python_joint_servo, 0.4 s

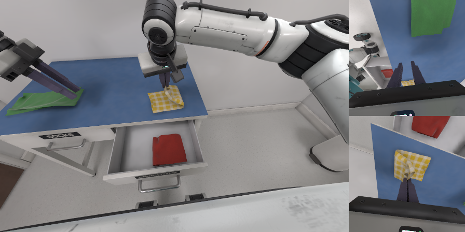R joints 96 16 -84 94 69 -92 67, 545 -20 852, 46 -1 -89, -16 98 -10, 3. L joints 106 57 -99 74 -59 88 112, 526 318 860, 3 -42 -91, 100 8 0, 30. Torso joints 183. Base. Head -7 52. Camera 145 -9 1146, 62 -7 -78, -12 -99 0
right.servo_j([1.682, 0.272, -1.472, 1.647, 1.213, -1.605, 1.169])
right.gripper.move(0.003)
left.servo_j([1.857, 1.001, -1.733, 1.291, -1.036, 1.531, 1.952])
left.gripper.move(0.030)
torso.move(0.183)
base.move(0.000, 0.000, 0.000)
head.move(-0.121, 0.900)

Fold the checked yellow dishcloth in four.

right.servo_j([1.676, 0.123, -1.542, 1.552, 1.161, -1.647, 1.178])
head.move(-0.119, 0.901)
